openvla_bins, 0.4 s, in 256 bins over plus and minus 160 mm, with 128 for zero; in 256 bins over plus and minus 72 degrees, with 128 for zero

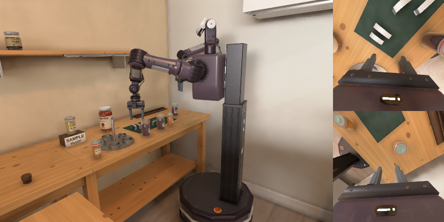R 117 -178 1713, 4 97 26, -32 -23 92, 38. L -205 48 1424, 4 97 25, 99 -1 -15, 70. Base. Camera 494, -3 -97 -25

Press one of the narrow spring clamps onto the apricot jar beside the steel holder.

128 128 128 128 128 128 88 105 141 162 130 171 140 163 128 128 128
